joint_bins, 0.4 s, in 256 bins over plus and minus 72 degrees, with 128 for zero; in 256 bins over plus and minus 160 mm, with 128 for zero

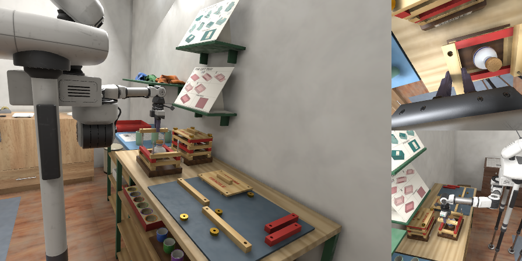R joints -87 104 89 81 76 93 11, 644 419 197, 0 0 -100, -8 -100 0, 23. Torso joints 644. Base. Camera 116 -753 490, 55 80 -21, 83 -55 9

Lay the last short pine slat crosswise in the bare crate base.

128 123 132 131 132 123 127 32 128 128 128 128
